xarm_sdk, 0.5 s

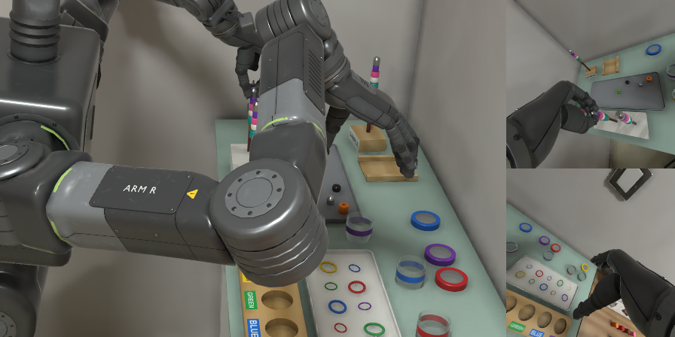R 471 -98 1055, 0 0 -100, 100 0 0, 96, tips 15 -12 123, 21 106 124, 4 106 125, -13 107 122, -28 104 102. L 366 347 961, -1 -1 -100, -85 -53 1, 5, tips 15 -36 124, 24 -55 126, 6 -56 125, -10 -40 58, -21 -41 52. Base. Camera 235 -1071 1584, 8 87 -48, 100 -7 4
right.set_servo_cartesian([470.7, -98.0, 1054.9, -179.9, 0.0, 90.0])
right.set_gripper_position(850)
right.move_thumb(14.9, -12.0, 123.1)
right.move_index(21.1, 105.6, 124.2)
right.move_middle(3.9, 106.3, 125.3)
right.move_ring(-12.6, 106.7, 121.6)
right.move_little(-28.2, 104.4, 102.2)
left.set_servo_cartesian([365.5, 347.4, 960.9, 179.5, -0.1, -57.9])
left.set_gripper_position(40)
left.move_thumb(15.2, -35.6, 124.2)
left.move_index(24.2, -54.5, 125.9)
left.move_middle(6.4, -55.7, 124.8)
left.move_ring(-9.7, -40.3, 57.6)
left.move_little(-21.4, -40.7, 52.4)
base.move(0.0, 0.0, 0.0)

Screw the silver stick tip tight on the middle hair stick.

right.set_servo_cartesian([470.4, -98.2, 1054.8, -179.9, 0.1, 89.9])
left.set_servo_cartesian([365.4, 349.5, 961.8, 179.9, -0.2, -118.9])
left.set_gripper_position(0)
left.move_thumb(16.0, -46.9, 120.8)
left.move_index(22.2, -46.8, 123.1)
left.move_middle(6.0, -50.3, 122.2)
left.move_ring(-10.1, -41.7, 56.3)
left.move_little(-21.3, -41.3, 51.1)
base.move(-0.1, -0.1, 0.0)
